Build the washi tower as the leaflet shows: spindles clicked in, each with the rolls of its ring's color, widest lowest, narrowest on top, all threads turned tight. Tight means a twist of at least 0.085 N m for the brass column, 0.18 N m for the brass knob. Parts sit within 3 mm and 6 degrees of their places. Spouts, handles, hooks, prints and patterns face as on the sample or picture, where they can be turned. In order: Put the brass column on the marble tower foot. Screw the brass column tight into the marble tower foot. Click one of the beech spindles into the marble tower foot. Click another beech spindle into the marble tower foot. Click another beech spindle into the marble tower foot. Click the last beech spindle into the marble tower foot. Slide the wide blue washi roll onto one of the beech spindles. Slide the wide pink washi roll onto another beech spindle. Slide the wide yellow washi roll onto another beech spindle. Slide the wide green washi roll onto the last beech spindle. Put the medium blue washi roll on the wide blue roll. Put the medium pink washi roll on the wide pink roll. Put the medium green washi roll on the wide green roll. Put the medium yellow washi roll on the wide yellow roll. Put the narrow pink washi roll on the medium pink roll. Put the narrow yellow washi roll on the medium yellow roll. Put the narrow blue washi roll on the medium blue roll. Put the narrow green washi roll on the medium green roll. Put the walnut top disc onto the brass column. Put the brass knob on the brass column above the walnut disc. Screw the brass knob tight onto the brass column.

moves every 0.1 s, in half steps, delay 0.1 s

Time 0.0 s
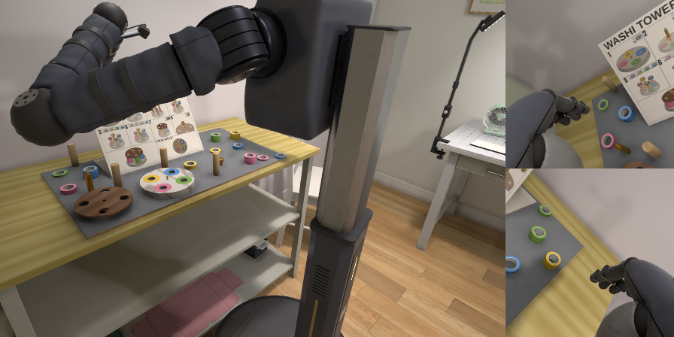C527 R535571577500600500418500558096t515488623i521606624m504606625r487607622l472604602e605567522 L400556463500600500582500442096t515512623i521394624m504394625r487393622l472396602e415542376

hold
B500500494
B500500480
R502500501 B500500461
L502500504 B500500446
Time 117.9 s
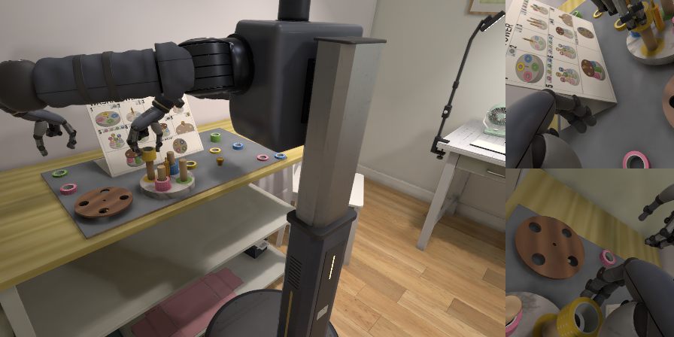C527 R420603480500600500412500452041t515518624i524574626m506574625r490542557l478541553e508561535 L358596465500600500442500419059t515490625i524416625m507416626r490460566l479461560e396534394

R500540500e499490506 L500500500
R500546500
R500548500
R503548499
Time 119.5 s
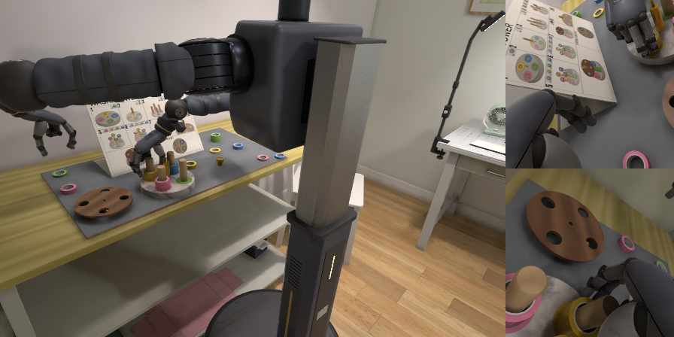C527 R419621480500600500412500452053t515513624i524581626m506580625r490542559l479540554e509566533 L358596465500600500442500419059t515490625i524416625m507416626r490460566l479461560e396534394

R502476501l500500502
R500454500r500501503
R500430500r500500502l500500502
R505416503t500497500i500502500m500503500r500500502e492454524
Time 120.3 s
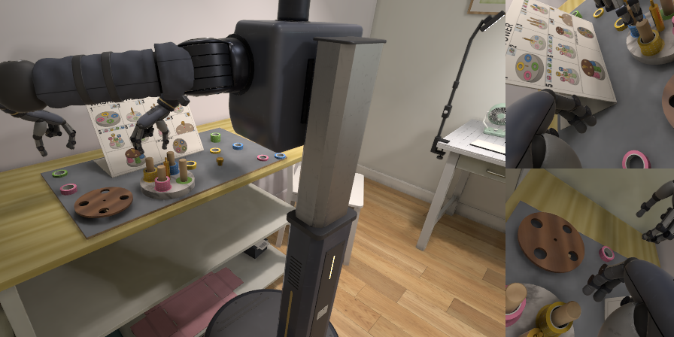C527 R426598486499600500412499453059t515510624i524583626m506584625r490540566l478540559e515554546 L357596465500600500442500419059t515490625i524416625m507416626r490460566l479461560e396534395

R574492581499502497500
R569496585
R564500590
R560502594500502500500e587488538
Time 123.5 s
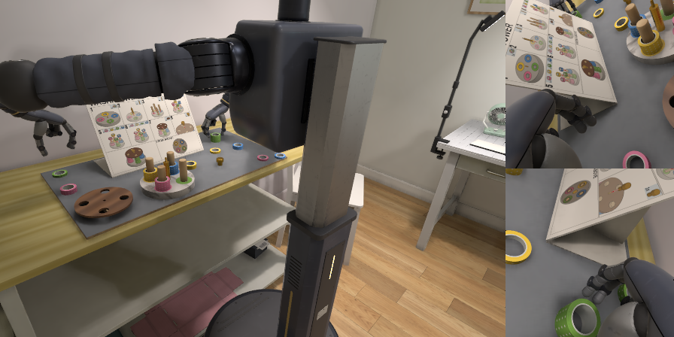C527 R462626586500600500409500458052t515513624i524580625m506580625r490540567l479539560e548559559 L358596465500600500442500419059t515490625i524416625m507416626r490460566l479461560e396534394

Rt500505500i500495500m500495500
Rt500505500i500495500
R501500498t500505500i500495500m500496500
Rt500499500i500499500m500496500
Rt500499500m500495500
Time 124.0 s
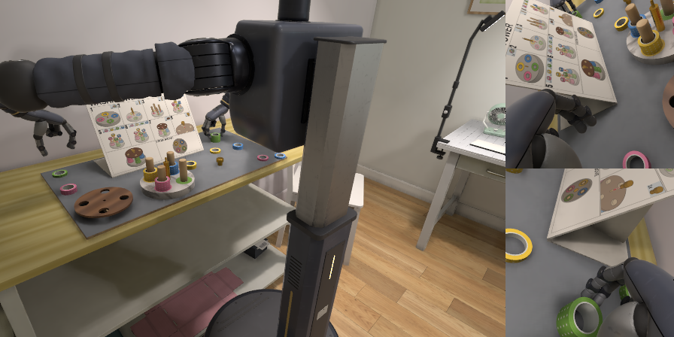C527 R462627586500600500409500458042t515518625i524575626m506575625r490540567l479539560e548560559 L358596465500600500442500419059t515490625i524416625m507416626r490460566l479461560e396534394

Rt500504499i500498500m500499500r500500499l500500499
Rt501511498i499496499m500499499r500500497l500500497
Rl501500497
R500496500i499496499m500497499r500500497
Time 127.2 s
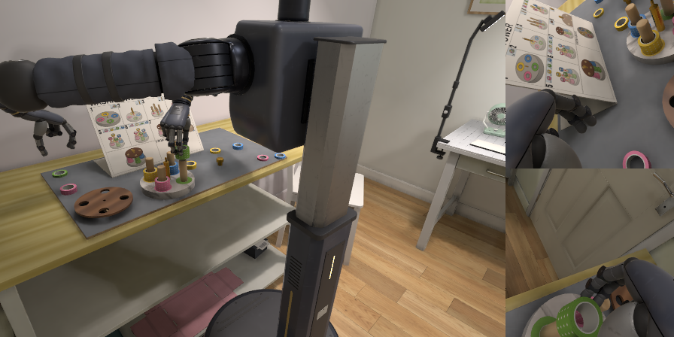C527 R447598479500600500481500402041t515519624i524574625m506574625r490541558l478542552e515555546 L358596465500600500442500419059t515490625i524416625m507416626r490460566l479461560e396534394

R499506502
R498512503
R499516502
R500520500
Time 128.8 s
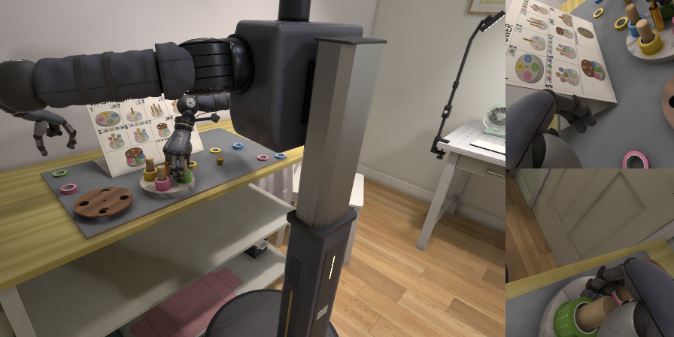C527 R447620480499600500481500402042t515518624i524574625m506574625r491542558l478542552e517565542 L358596465500600500442500419059t515490625i524416625m507416626r490460566l479461560e396534394

Rt500498500i500503500m500503500r500499500
Rt500497500i500504500m500504500
Rt500496500i500504500m500505500
Ri500504500m500504500r500500502l500499502
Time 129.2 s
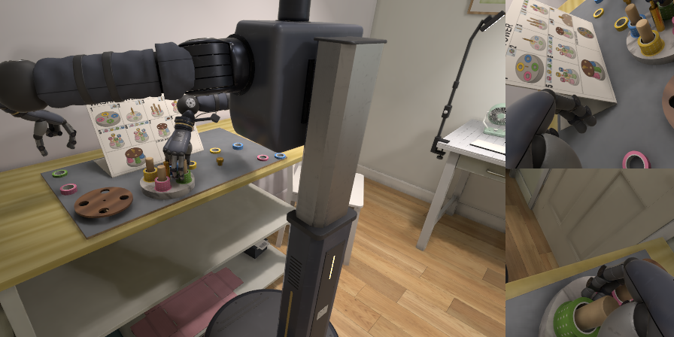C527 R447620480499600500481500402049t515515624i524579625m506578625r491541558l478542552e517565542 L358596465500600500442500419059t515490625i524416625m507416626r490460566l479461560e396534394

Rr499501504l501497504
R500498500r500499505l500498505
R500480500m500501500r500500504l500499504
R498458499r500500502l500499505
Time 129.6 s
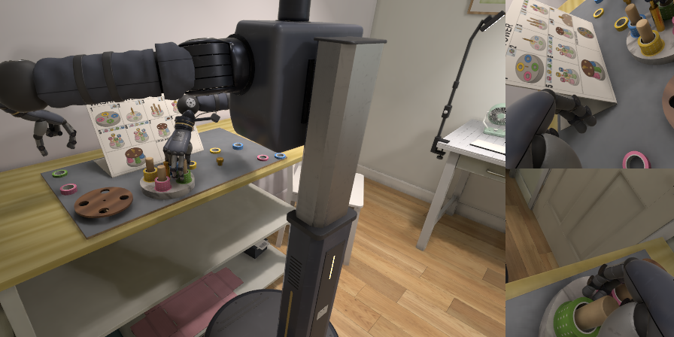C527 R447619480500600500481500402053t515513624i524581625m506581625r490541563l478539557e517564542 L358596465500600500442500419059t515490625i524416625m507416626r490460566l479461560e396534394

R498430499r500500502l500500506
R502414504501502498500t500497500i500503500m500503500r500500502l500500503
R514418527501508498500l500501500
R527434555500516500500r500499501e541462547
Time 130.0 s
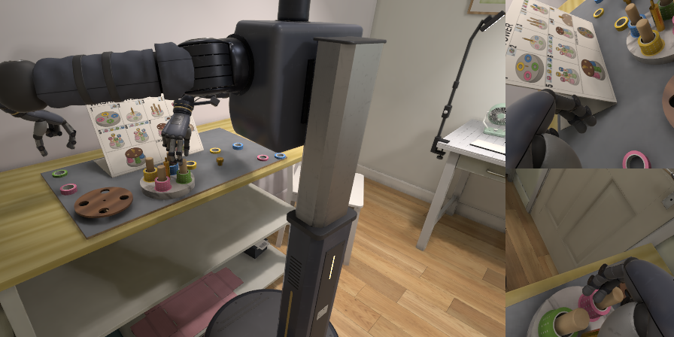C527 R448602482500600500478500402057t515511624i524583625m506583625r490541565l478539561e517557547 L357596465500600500442500419059t515490625i524416625m507416626r490460566l479461560e396534395

R540462579500520500500l501500498e568474554
R547486595500522500500e585486553
R551502600498524499500
R550508602498524499500
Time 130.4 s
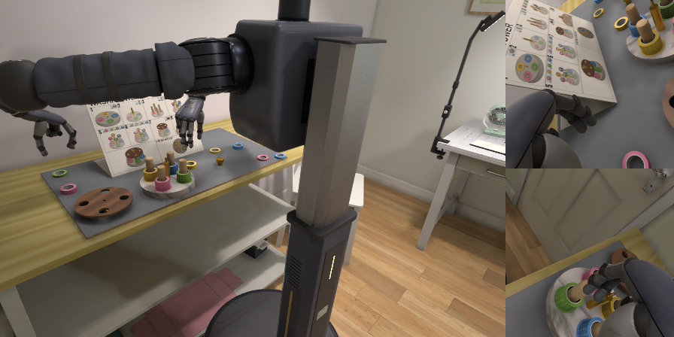C527 R457597501500600500462500407059t515510624i524584625m506584625r490540566l479539559e534553558 L358596465500600500442500419059t515490625i524416625m507416626r490460566l479461560e396534395

R549514599500524500500
R549516599501522498500
R549518599501522498500
R549522599500524500500e582492511
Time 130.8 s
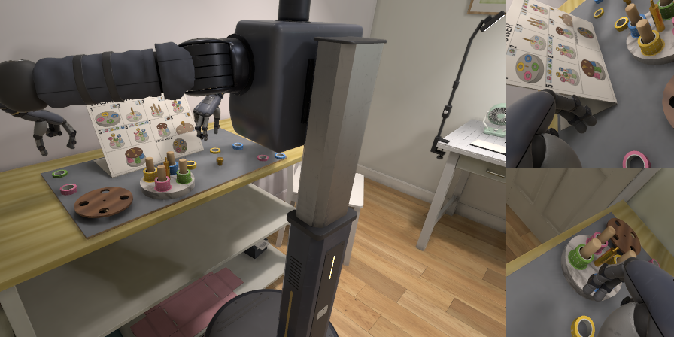C527 R468601522500600500447500415059t515510624i524584625m506584625r490540566l479539559e554553563 L358596465500600500442500419059t515490625i524416625m507416626r490460566l479461560e396534394

R548526598500524500500e578490506
R548528598500524500500
R548530598500524500500
R547534595501522498500
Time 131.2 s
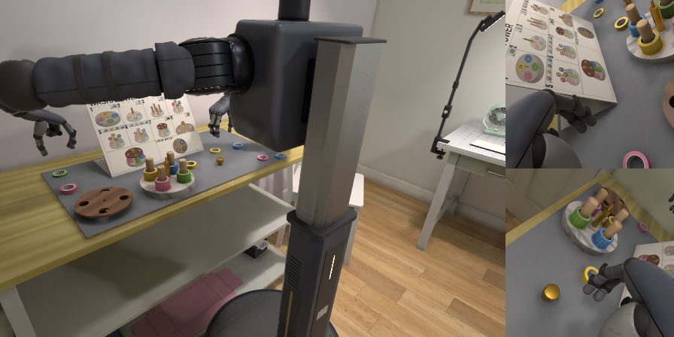C527 R478607544500600499432499426059t515510624i524584625m506584625r490540566l479539559e570552563 L358596465500600500442500419059t515490625i524416625m507416626r490460566l479461560e396534395

R545538594501522498500
R544542589500524500500
R536544574502520501500
R529540556503516499500
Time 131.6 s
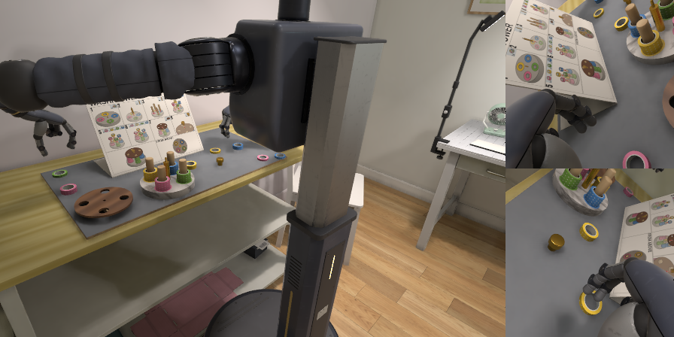C527 R487616562500600500421500438059t515510624i524584625m506584625r490540566l479539559e579554561 L358596465500600500442500419059t515490625i524416625m507416626r490460566l479461560e396534395

R517532534501510498500e508502498
R508524517500506500500e503500499
R501512506
hold
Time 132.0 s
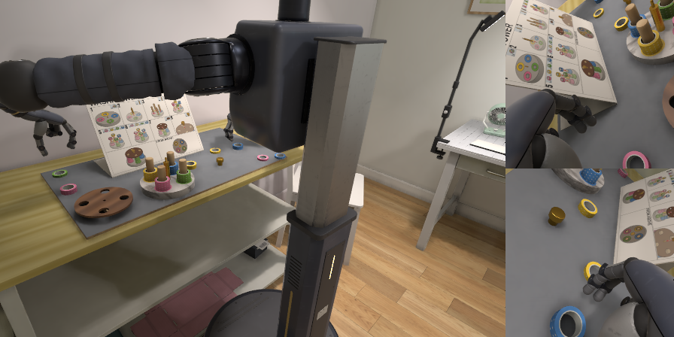C527 R489621567500600500418500443059t515510624i524584625m506584625r490540566l479539559e580554561 L358596465500600500442500419059t515490625i524416625m507416626r490460566l479461560e396534394

hold
hold
R500510500t500502500i500499500m500499500
R498520499t501507500i499497500m500497500r500501499l500500499
R498528499500502500500t500502500i500499500m500499500r499500500l499500500
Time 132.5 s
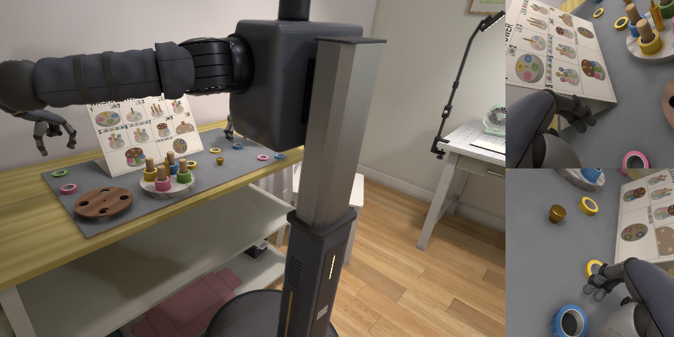C527 R489623567500600500418500443056t515512624i524583625m506583625r490540565l479539559e580555561 L358596465500600500442500419059t515490625i524416625m507416626r490460566l479461560e396534395

R498532499t500505500i500497500m500497500r500500499l500500499
R500530500t500499500i500498500r500500501l500500501
R500522500t500504500l501500500
R500514500t500498500l500500501
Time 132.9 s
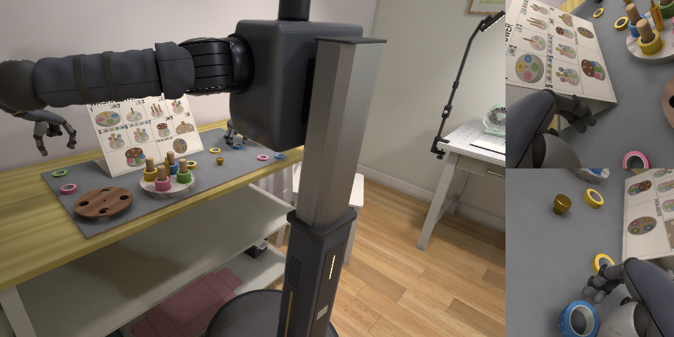C527 R489629567500600500417500444050t515515624i524580625m506580625r490540566l479539559e578558560 L358596465500600500442500419059t515490625i524416625m507416626r490460566l479461560e396534395

R500508500t500503500i500496500m500496500
R500504500t500504500i500495500m500495500
Ri500495500m500495500
Rt500504500i500495500m500495500
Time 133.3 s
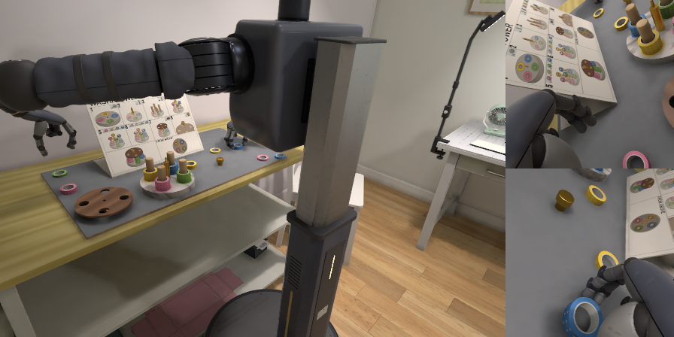C527 R489630567500600500417500443043t515518624i524576625m506576625r490540566l478539560e578559559 L358596465500600500442500419059t515490625i524416625m507416626r490460566l479461560e396534395

Rt500499500i500501500m500499500
Rt500504500i500499500m500499500r500500499l500500499
Rt500508499i500498500m500498500r500500497l501500497
Ri500496499m500498499
Rt500508499i499495499m500496499r500500497l501501497
R500496500m500495499r500500497l500500497
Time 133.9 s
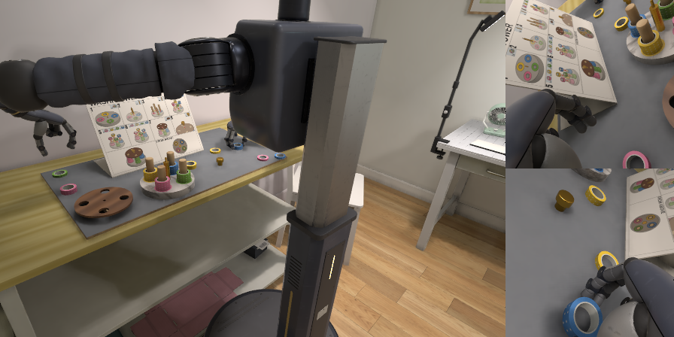C527 R489630567500600500417500443041t515519624i524575625m506575625r490540563l479539557e578559559 L358596465500600500442500419059t515490625i524416625m507416626r490460566l479461560e396534395

R499480497r500500497l500500498
R495460492t501508499r500500497l500500498
R483448475500504500500
R468444457500506500500
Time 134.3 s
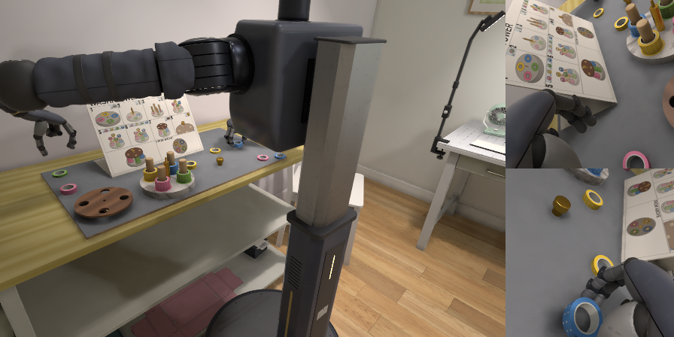C527 R488625566500600500417500444041t515519625i523575625m506575625r490540560l479540554e579556560 L358596465500600500442500419059t515490625i524416625m507416626r490460566l479461560e396534395

R454446438500508500500i500496500m500496499r499501499l500501499
R446450428500508500500e471484513
R442454424500508500500
R442458424500508500500r500501499l500501499
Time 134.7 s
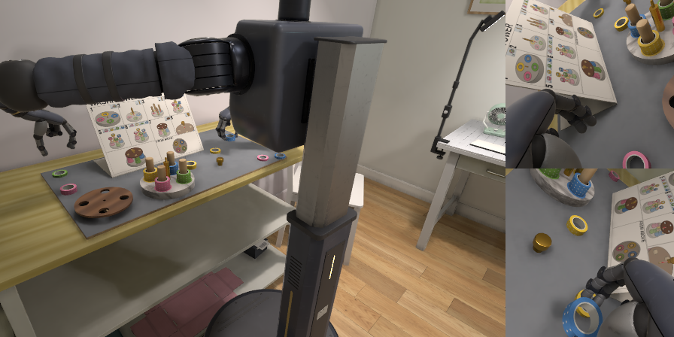C527 R478613553500600500414500449041t515519625i524575626m506575625r490541559l478541553e574553563 L358596465500600500442500419059t515490625i524416625m507416626r490460566l479461560e396534394

R441462421500508500500
R441464421500508500500
R440468418497508501500
R440472418499510502500
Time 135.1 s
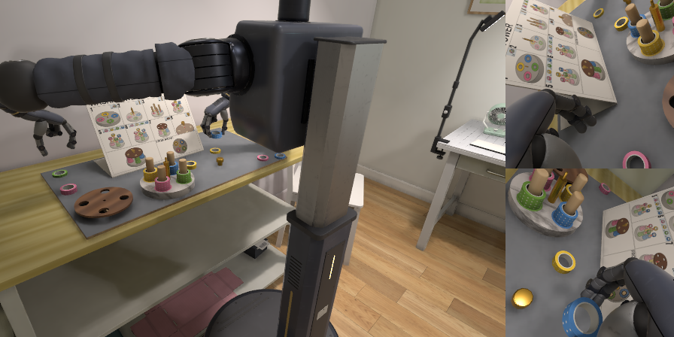C527 R465605536500600501411500454041t515519625i524575626m506575625r490541558l478541552e561553563 L358596465500600500442500419059t515490625i524416625m507416626r490460566l479461560e396534394

R437476419500510500500e422500494
R437478419500508500500
R437480419500508500500
R439484417500508500500
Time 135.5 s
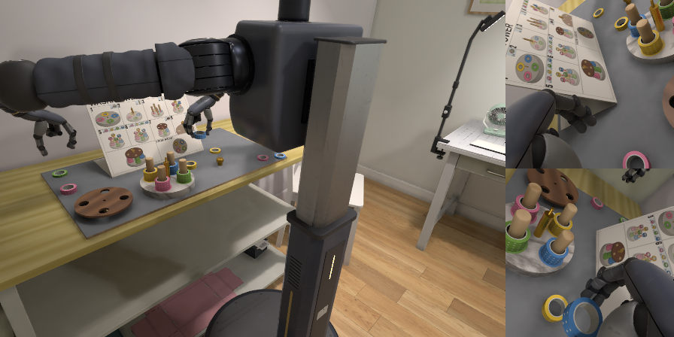C527 R452600518500600500408500460041t515519625i524575626m506575625r490541558l478541552e543554560 L358596465500600500442500419059t515490625i524416625m507416626r490460566l479461560e396534394

R437490416500508500500
R439496417499508502500
R449506431499508502500
R460512447500506500500
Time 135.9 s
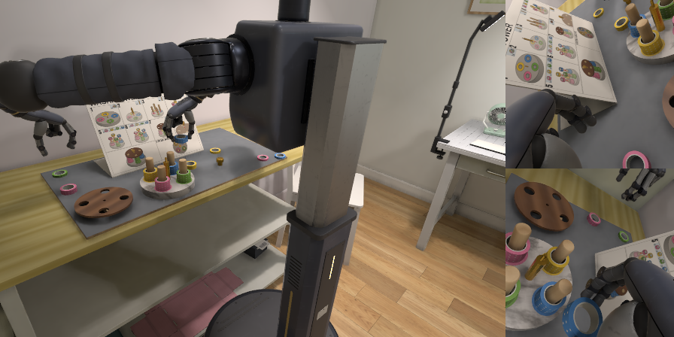C527 R438599500500600500406500465041t515519625i524575626m506575625r490541558l478541552e526557552 L358596465500600500442500419059t515490625i524416625m507416626r490460566l479461560e396534394

R476516466500504500500
R489518484e486504489
R498512496
hold
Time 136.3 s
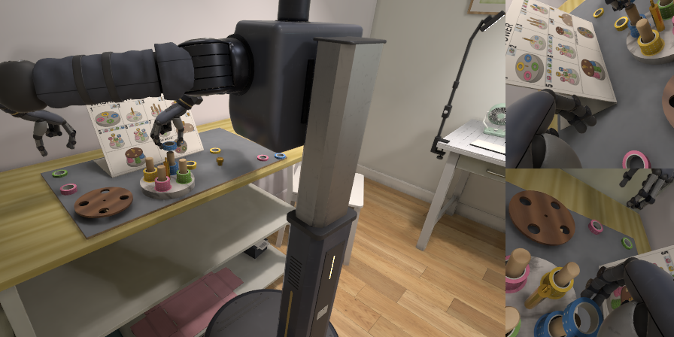C527 R434602494501600500405501468041t515519625i524575626m506575625r490542558l478541552e521558549 L358596465500600500442500419059t515490625i524416625m507416626r490460566l479461560e396534394

hold
hold
R501504498
R503510499
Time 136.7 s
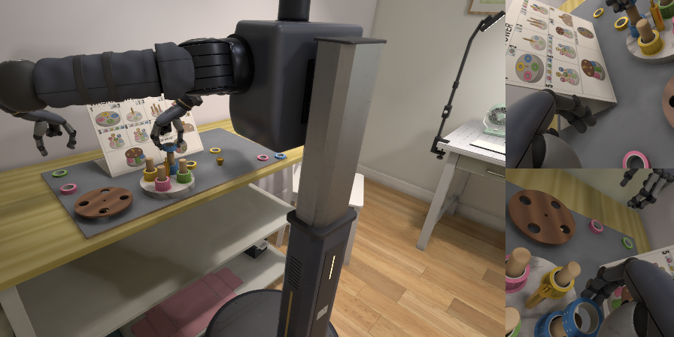C527 R434603494500600500405500468041t515519625i524575626m506575625r490542558l478541552e521558549 L358596465500600500442500419059t515490625i524416625m507416626r490460566l479461560e396534394

R502516501
R500520500
R500522500
R500526500
